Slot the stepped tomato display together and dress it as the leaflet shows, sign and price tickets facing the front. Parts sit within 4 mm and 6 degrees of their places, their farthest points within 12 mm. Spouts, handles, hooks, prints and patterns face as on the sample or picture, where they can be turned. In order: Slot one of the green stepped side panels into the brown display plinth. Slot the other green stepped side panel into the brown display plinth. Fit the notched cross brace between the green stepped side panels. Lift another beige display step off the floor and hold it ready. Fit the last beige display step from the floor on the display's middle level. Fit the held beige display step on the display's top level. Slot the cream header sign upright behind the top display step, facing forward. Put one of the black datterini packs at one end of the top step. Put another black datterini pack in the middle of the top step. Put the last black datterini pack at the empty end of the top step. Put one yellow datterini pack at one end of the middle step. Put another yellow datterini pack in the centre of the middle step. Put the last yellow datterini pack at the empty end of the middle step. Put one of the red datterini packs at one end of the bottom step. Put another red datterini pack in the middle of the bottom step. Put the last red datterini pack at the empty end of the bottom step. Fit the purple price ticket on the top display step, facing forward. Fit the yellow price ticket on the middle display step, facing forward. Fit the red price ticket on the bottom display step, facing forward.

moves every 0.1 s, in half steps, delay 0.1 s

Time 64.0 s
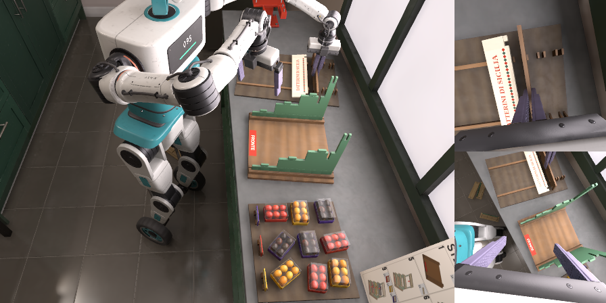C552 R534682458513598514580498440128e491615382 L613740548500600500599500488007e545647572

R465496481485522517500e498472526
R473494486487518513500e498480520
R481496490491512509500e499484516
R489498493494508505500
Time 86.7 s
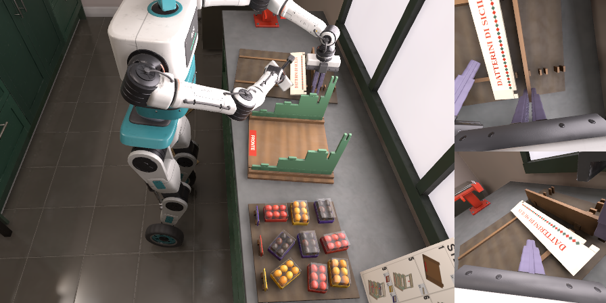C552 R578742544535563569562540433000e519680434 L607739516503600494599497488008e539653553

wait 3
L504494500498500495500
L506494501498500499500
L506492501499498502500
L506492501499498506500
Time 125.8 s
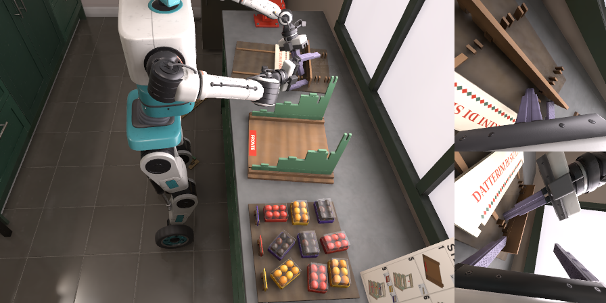C552 R604724539582516554514401508128e538671441 L599745554540585465562447443000e502664592

hold
hold
hold
hold
hold
hold
R504476501
hold
hold
hold
hold
hold
hold
hold
hold
hold
hold
R504476501
hold
hold
hold
hold
hold
hold
hold
hold
hold
hold
R504476501
hold
hold
hold
hold
hold
hold
hold
hold
hold
R504476501
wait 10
R504476501
hold
hold
hold
hold
hold
hold
hold
hold
hold
R504476501
hold
hold
hold
hold
hold
hold
hold
hold
hold
R504476501
hold
hold
hold
hold
hold
hold
hold
hold
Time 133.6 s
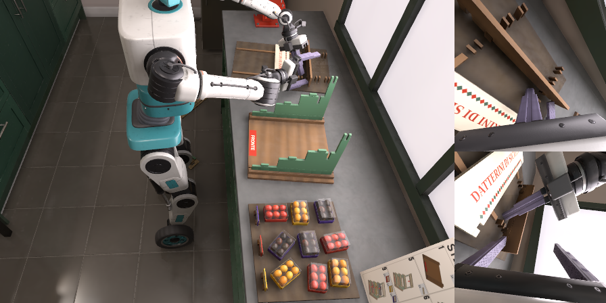C552 R604723539582516554514401508128e538671441 L599745554540585465562447443000e502664592

hold
R504476501
hold
hold
hold
hold
hold
hold
hold
hold
hold
R504476501
hold
hold
hold
hold
hold
hold
hold
hold
hold
R504476501
hold
hold
hold
hold
hold
hold
hold
hold
hold
R504476501
hold
hold
hold
hold
hold
hold
hold
hold
hold
R504476501
hold
hold
hold
hold
hold
hold
hold
hold
hold
R504476501
hold
hold
hold
hold
hold
hold
hold
hold
hold
R504476501
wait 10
R504476501
hold
hold
hold
hold
hold
hold
hold
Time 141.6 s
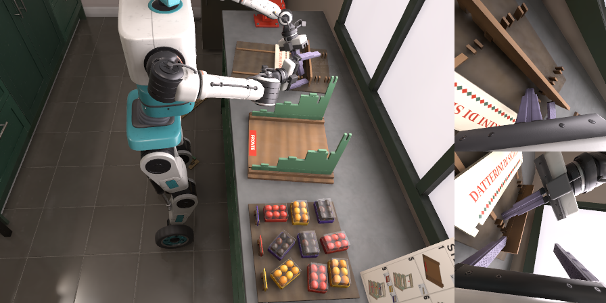C552 R604723539582516554514401508128e538670441 L599745554540585465562447443000e502664592

hold
hold
R504476501
hold
hold
hold
hold
hold
hold
hold
hold
hold
hold
R504476501
hold
hold
hold
hold
hold
hold
hold
hold
hold
hold
R504476501
hold
hold
hold
hold
hold
hold
hold
hold
hold
hold
R504476501
hold
hold
hold
hold
hold
hold
hold
hold
hold
hold
R504476501
hold
hold
hold
hold
hold
hold
hold
hold
hold
hold
R504476501
hold
hold
hold
hold
hold
hold
hold
hold
hold
hold
hold
hold
R504476501
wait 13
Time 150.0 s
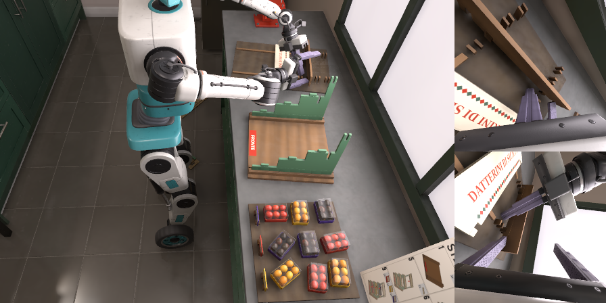C552 R604722539582516554514401508128e538670441 L599745554540585465562447443000e502664592

R506476499
hold
hold
hold
hold
R504476501
hold
hold
hold
hold
hold
hold
hold
hold
hold
hold
hold
hold
hold
hold
hold
hold
R504476501
hold
hold
hold
hold
hold
hold
hold
hold
hold
hold
hold
hold
R506476499
hold
hold
hold
hold
hold
hold
R504476501
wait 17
R506476499
hold
hold
hold
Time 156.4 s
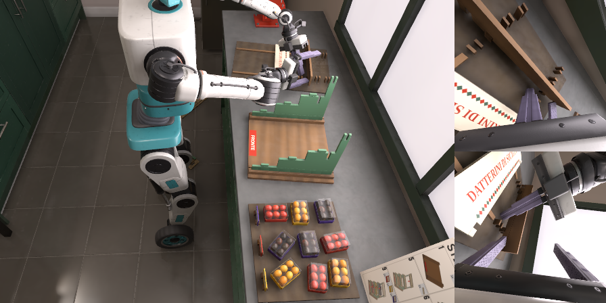C552 R604722539582516554514401508128e539670440 L599745554540585465562447443000e502664592

hold
hold
hold
hold
hold
R504476501
hold
hold
hold
hold
hold
hold
hold
hold
hold
hold
hold
hold
hold
hold
R506476499
hold
hold
hold
hold
hold
hold
hold
hold
hold
hold
hold
R504476501
hold
hold
hold
hold
hold
hold
hold
hold
hold
hold
R506476499
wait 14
R504476501
hold
hold
hold
hold
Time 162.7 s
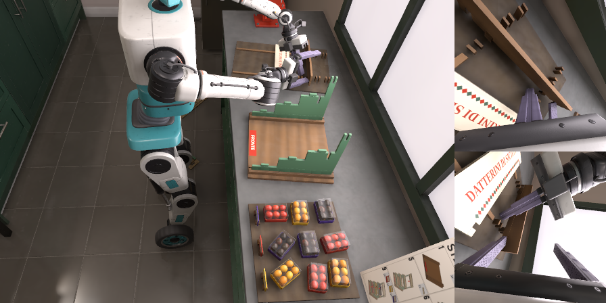C552 R604721539582516554514401508128e539670440 L599745554540585465562447443000e502664591

hold
hold
hold
hold
R506476499
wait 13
R506476499
hold
hold
hold
hold
hold
hold
hold
hold
hold
hold
hold
hold
R506476499
hold
hold
hold
hold
hold
hold
hold
hold
hold
hold
hold
R506476499
hold
hold
hold
hold
hold
hold
hold
hold
hold
R506476499
hold
hold
hold
hold
hold
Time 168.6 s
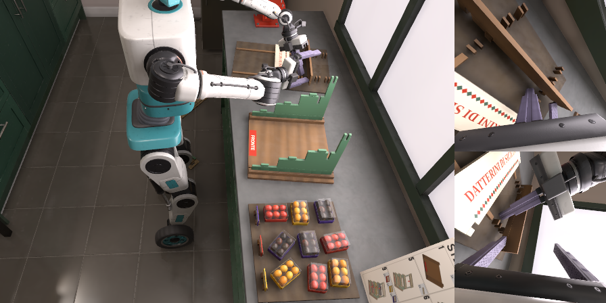C552 R604721539582516554514401508128e539669440 L599745554540585465562447443000e502664591

hold
R506478499
hold
hold
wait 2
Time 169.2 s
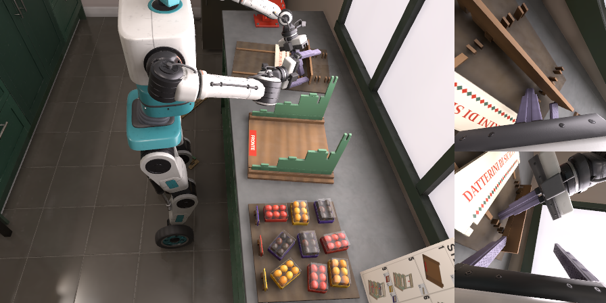C552 R604720539582516554514401507128e539669440 L599745554540585465562447443000e502664591

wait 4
R506484499
hold
hold
hold
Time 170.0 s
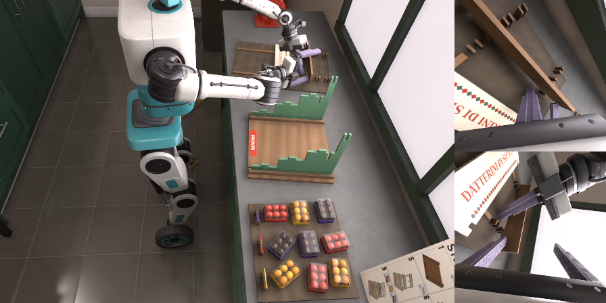C552 R604719539582515554514401507128e539669440 L599745554540585465562447443000e502664591

hold
hold
hold
hold
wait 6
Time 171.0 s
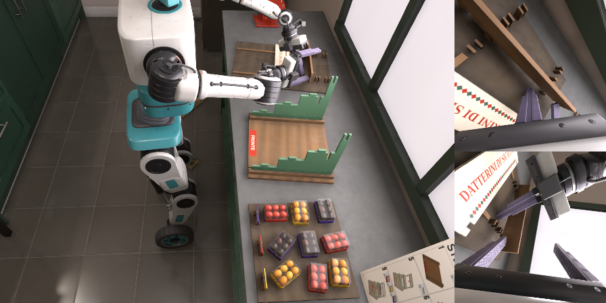C552 R604719539582515555513401507128e539669440 L599745554540585465562447443000e502664591

R507492498
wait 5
R507494498
hold
R507494498498500496500
R507492501
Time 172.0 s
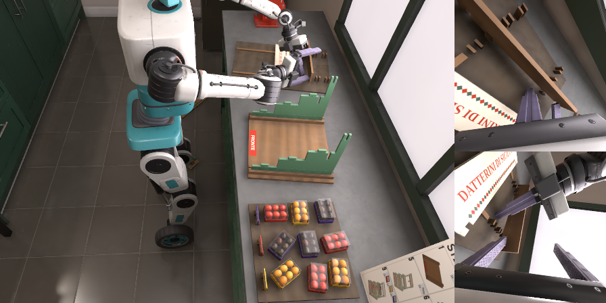C552 R604718539582515555513401508128e539668440 L599745554540585465562447443000e502664591

R507492501498502496500
hold
R506490499
R506490499498500496500
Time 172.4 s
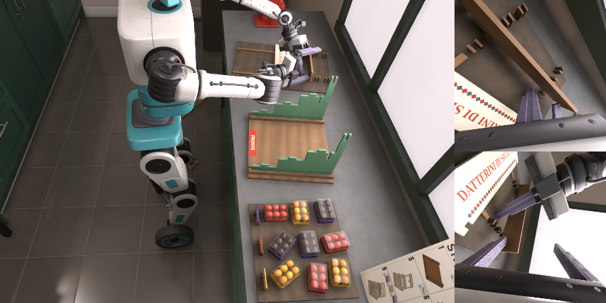C552 R604718540583516554513401508128e539668440 L599745554540585465562447443000e502664591

R507490501
R507488501
hold
R506488499
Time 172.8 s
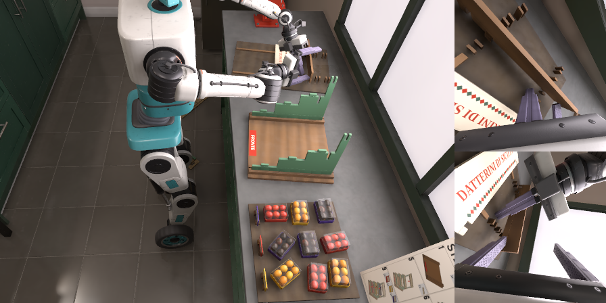C552 R604718540582517554514401509128e540667440 L599745554540585465562447443000e502664591

R506488499499502494500
R506486502
R506486502498500496500
hold
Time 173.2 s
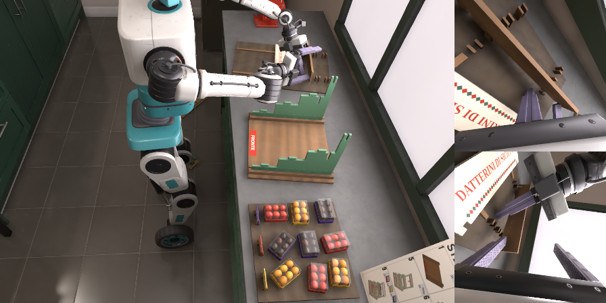C552 R604717540582518554514402510128e540667440 L599745554540585465562447443000e502664591

R504484501
hold
R506484502498500493500
R506484502
R506482502
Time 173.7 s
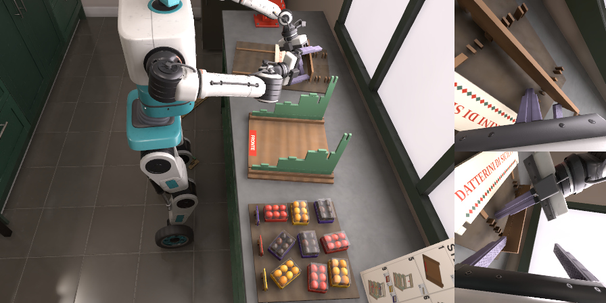C552 R604717540582518554514402511128e540666440 L599745554540585465562447443000e502664591

hold
R506482502
R506482502498502493500
R506482502
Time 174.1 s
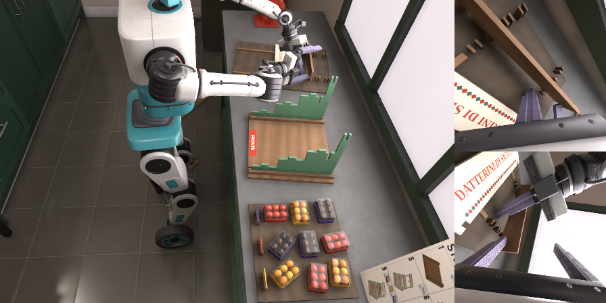C552 R604717540582519554515402512128e540666441 L599745554540585465562447443000e502664591

R506480502499500494500
hold
R505480504
R505480504498500493500
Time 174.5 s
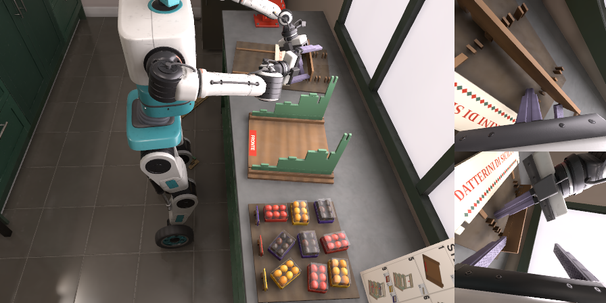C552 R605716540582519553515402513128e540665441 L599745554540585465562447443000e502664591

R505480504e502486504
R506478502e502486504
hold
R505478504
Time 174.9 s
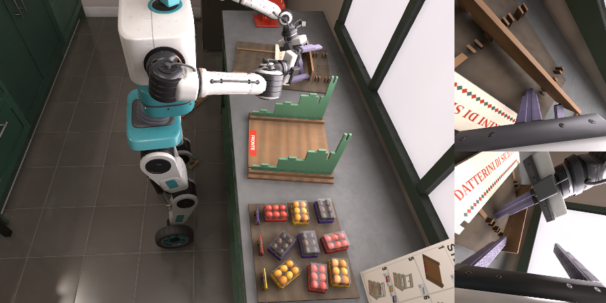C552 R605716541582520553515402514128e540664441 L599745554540585465562447443000e502664591

R505478504
R505478504498500493500
R505478504
hold
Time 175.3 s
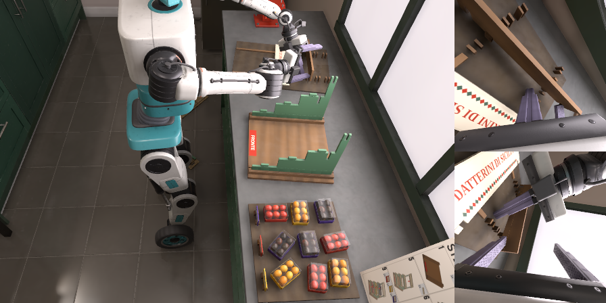C552 R605716541582521553515402515128e540663442 L599745554540585465562447443000e502664591

hold
R506478502
hold
hold
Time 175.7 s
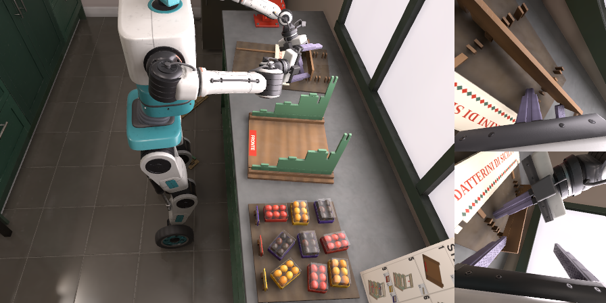C552 R605715541582521553515402515128e540663442 L599745554540585465562447443000e502664591

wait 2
R506480502
R505480504
R505480504498500493500
R505480504
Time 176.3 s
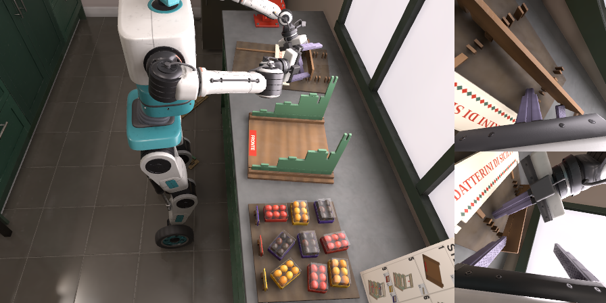C552 R605715541582521553515402515128e540662442 L599745554540585465562447443000e502664591

R505478504
hold
R505478504
R505478504498500493500
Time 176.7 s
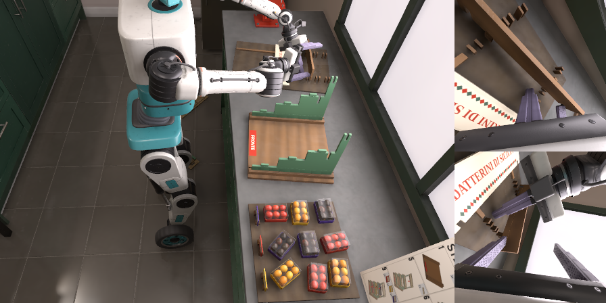C552 R605714541582521553515402516128e540662442 L599745554540585465562447443000e502664591

R505478504
R505476504
R505476504
R505476504499500494500
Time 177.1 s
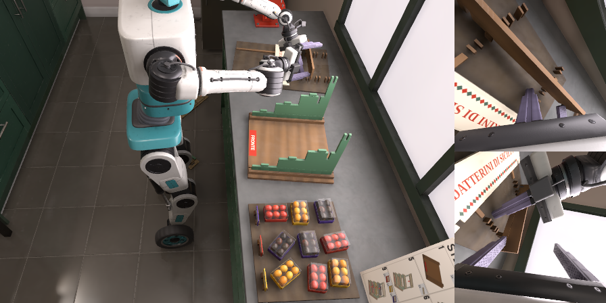C552 R605714542582522552515403517128e540662442 L599745554540585465562447443000e502664591

R505476504498500493500
R503474505
hold
R503474505
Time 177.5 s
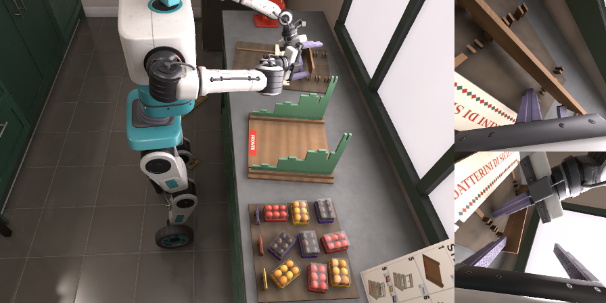C552 R605714542582523552516403518128e540661442 L599745554540585465562447443000e502664591

R503474505
R505474507498500493500
R505474507
R503472505
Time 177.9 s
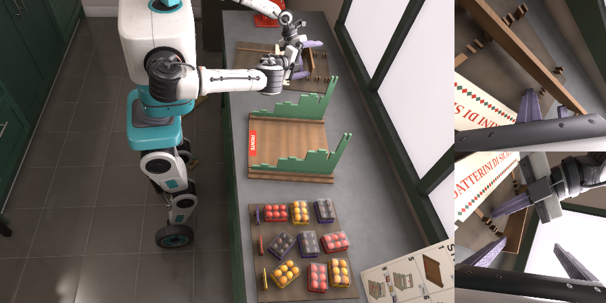C552 R605713542582524551516403519128e540660443 L599745554540585465562447443000e502664591

R503472505
R503472505
R503472505498498493500
R503472505
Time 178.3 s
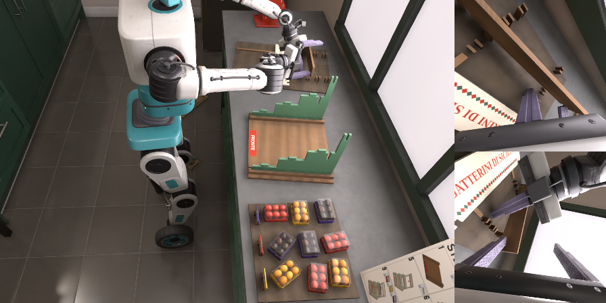C552 R605713543582524551516403520128e540660443 L599745554540585465562447443000e502664591

R503472505 L482550503
R503472505
R503472505
R503470505
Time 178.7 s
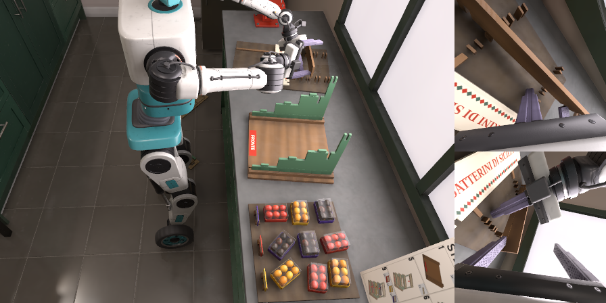C552 R605712543582525552516403520128e540659443 L599745554540585465562447443000e502664591

R503470505498500493500
hold
R503472505
hold
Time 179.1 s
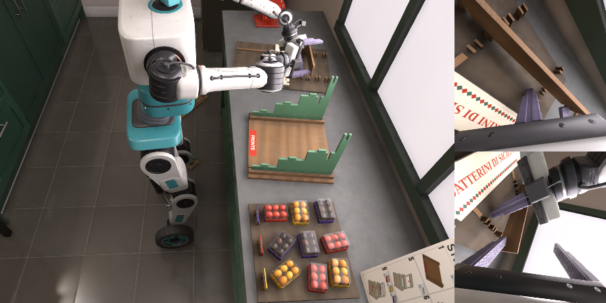C552 R605712543582525551516404521128e540658444 L599744554540585464562447443000e502664591

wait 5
R503476505
hold
hold
hold
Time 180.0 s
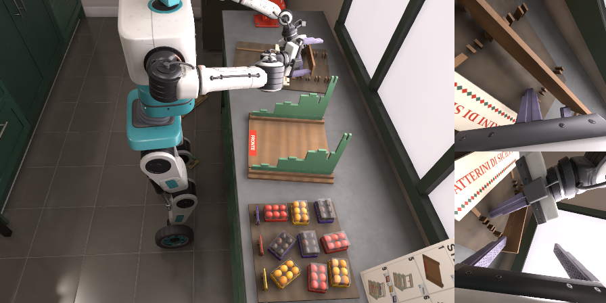C552 R605711543582525551516404521128e540658444 L599745554540585465562447443000e502664591

hold
hold
R505480504
R505480504
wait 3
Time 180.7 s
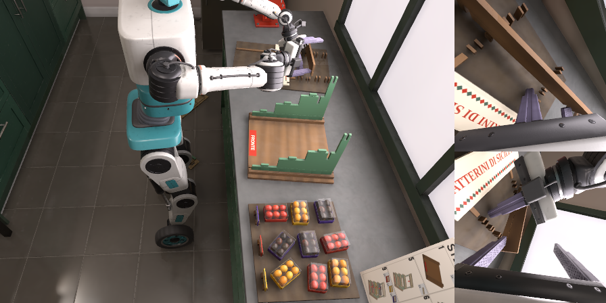C552 R605710543582525551516404521128e540658444 L599745554540585465562447443000e502664591

R505482504
hold
hold
hold
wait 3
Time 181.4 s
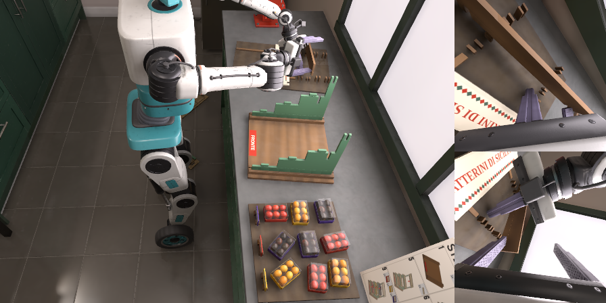C552 R605710544582525551516404521128e540658444 L599745554540584465562446443000e502664591

R503488503
R503492503498500496500
R502498501500500497500
R498502499501500498500
R494506498500500500500
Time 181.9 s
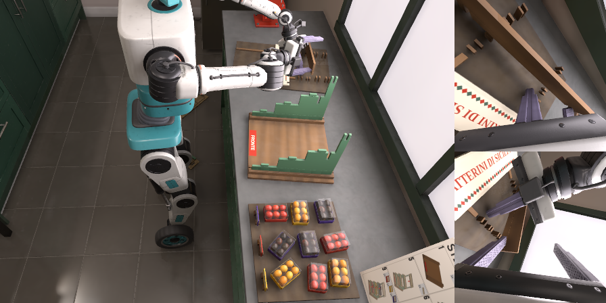C552 R605709544583524551515403521128e540658444 L599745554540584465562446443000e502664591

R490506497
R488510495e502494494
R488518495498498499460
R492524501498498496460
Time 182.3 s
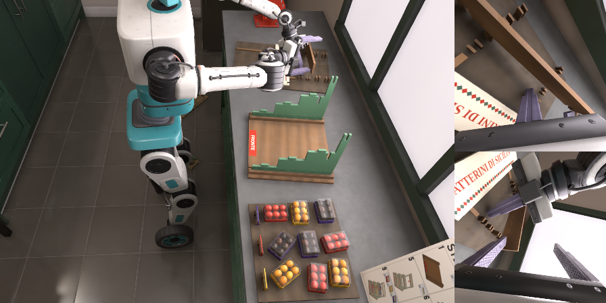C552 R602709542583523551514403521128e541657443 L599745554540584465562446443000e502664591

R495534503499500494460
R496538507499500492462
R496542507498498490500
R498542506498498490500
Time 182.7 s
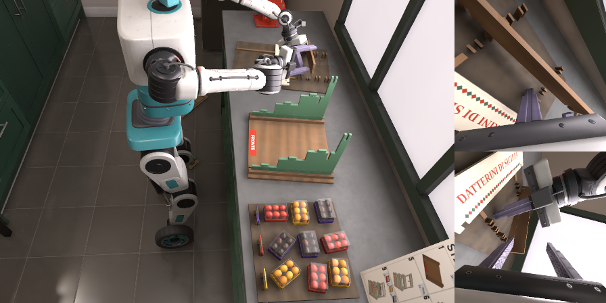C552 R601715543584519552508403522088e539664445 L599745554540584465562446443000e502664591

R499540507499498492500
R499534507499500492500e484540510
R501528506498500493500e485538506
R507518504
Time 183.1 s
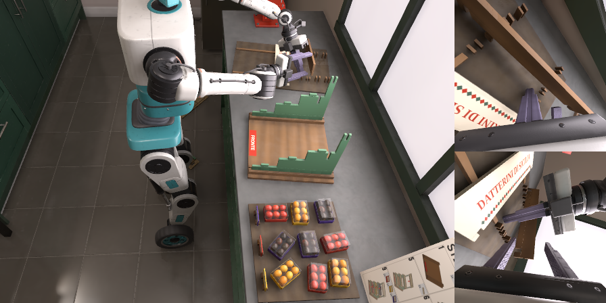C552 R600722544584513552501403522078e535673447 L599745554540584465562446443000e502664591

R517510501
R526506500
R533504498
R533502498
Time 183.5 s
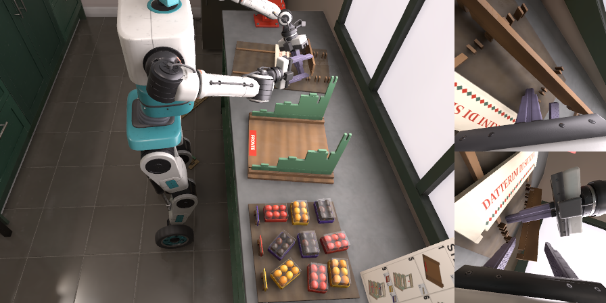C552 R603724544584512552500403523078e535674448 L599745554540584465562446443000e502664591

R530504499
R524504499
R516504500
R509504502
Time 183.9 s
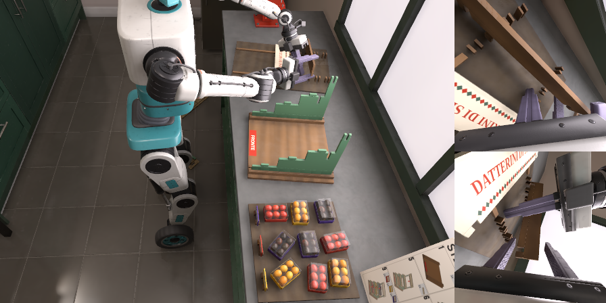C552 R608724543584513552500403523078e535674448 L599745554540584465562446443000e502664591

hold
R504504501
R504504501500500500460
R504504501500500500460
R504506501500500500460
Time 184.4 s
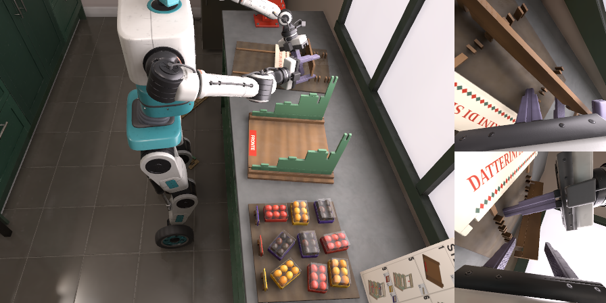C552 R609723543584512552500403523078e535674448 L599745554540584465562446443000e502664591

hold
R503504503499500502460
R503498503500500500490
R503500503500500500490
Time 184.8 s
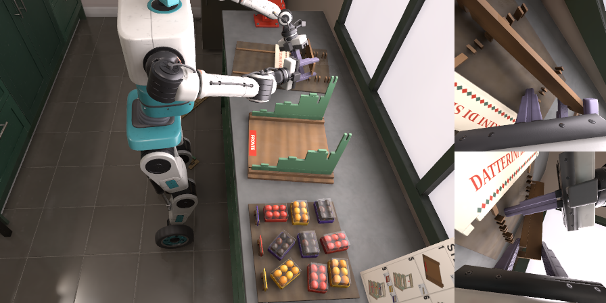C552 R609724543584513552500403524054e535674448 L599745554540584465562446443000e502664591

R503502503503500500490
hold
hold
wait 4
R503502503502500501500
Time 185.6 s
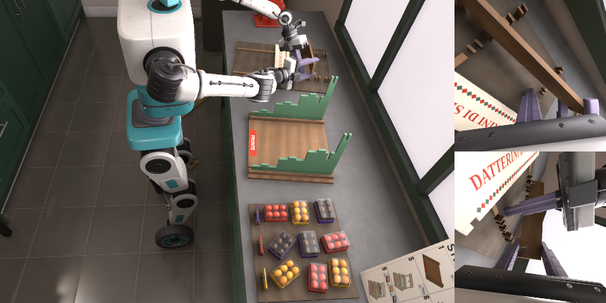C552 R609724543584513552500403524053e535674448 L599745554540584465562446443000e502664591

hold
R503502503
R503502503
R503500503
R503500503500500500500
hold
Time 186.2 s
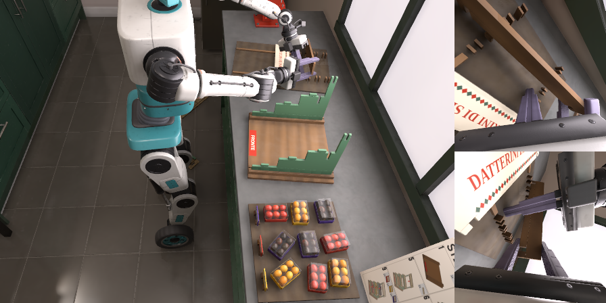C552 R609723543584514552501403524053e535673448 L599745554540584465562446443000e502664591

R502498504
hold
hold
R502498504
hold
R503496505500500500500
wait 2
R503496505498500499500
hold
R503494505
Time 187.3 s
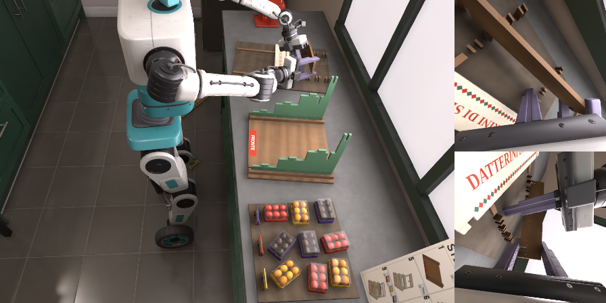C552 R609723543584514552501403525053e535673448 L599745554540584465562446443000e502664591

hold
hold
R503494505497500500500
hold
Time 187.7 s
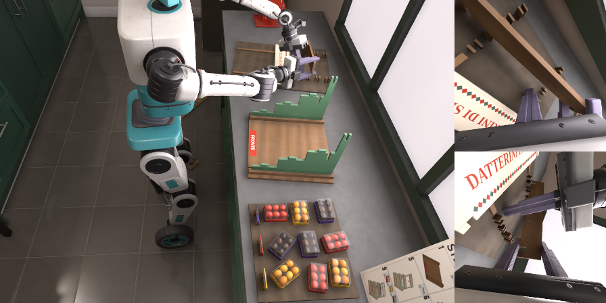C552 R609723543584514552501403525053e535673448 L599745554540584465562447443000e502664591

R503494505
R503494505
R503494505
R503492505
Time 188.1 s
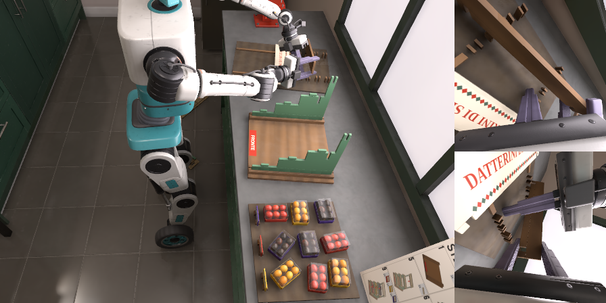C552 R609723544584515552501403526053e535672448 L599745554540584465562447443000e502664591

hold
R502492507
R502492507497500500500
hold
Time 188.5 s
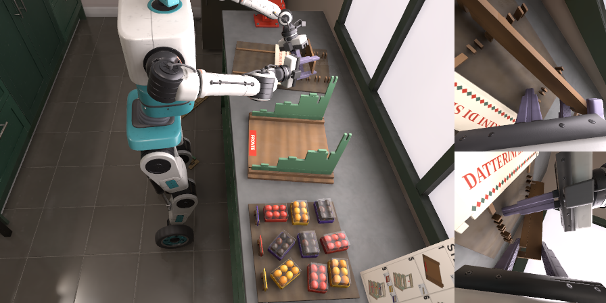C552 R609722544584515552501403526053e535672448 L599745554540585465562447443000e502664591

hold
R502492507
hold
R502492507
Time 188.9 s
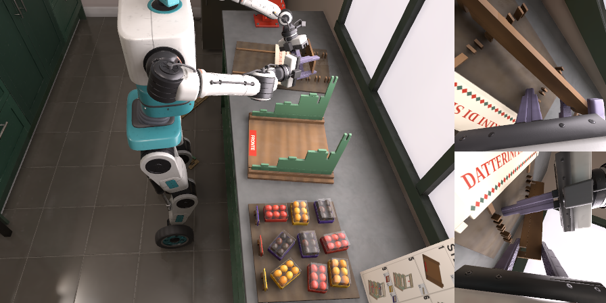C552 R609722544584515552501404527053e535672448 L599745554540585465562447443000e502664591

R502492507497500500500
R502492507
R502492507
R502492507
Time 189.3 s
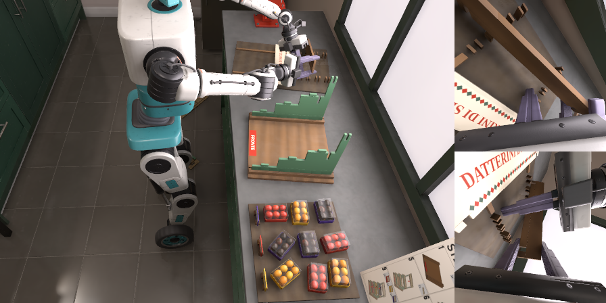C552 R609722544584516552501404527053e536671448 L599745554540585465562447443000e502664591

R502492507496500499500
R502490507
Re503484505
hold
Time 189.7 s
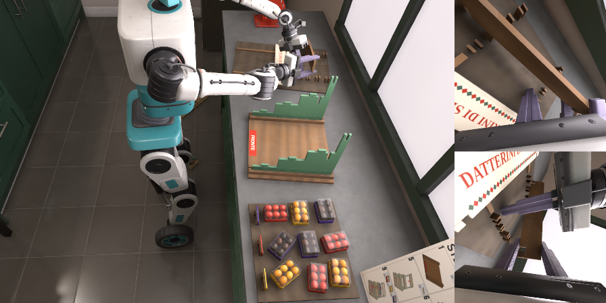C552 R609721544584516552501404528053e536670448 L599745554540585465562447443000e502664591

R502490507
hold
hold
R502490507497500500500
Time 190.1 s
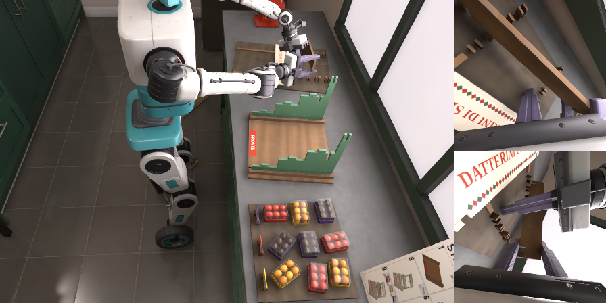C552 R609721544584516551501404528053e536670448 L599745554540585465562447443000e502664591

hold
hold
R502490507
hold
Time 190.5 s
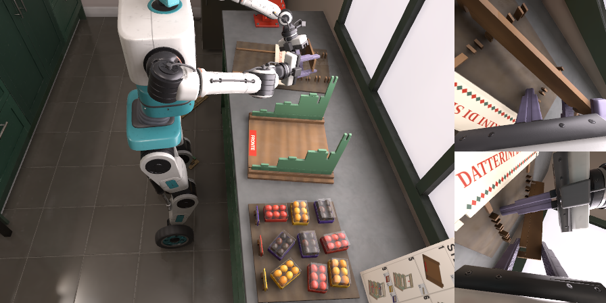C552 R609721544584517551502404529053e536669449 L599745554540584465562447443000e502664591

hold
R502506501496500502500
hold
hold
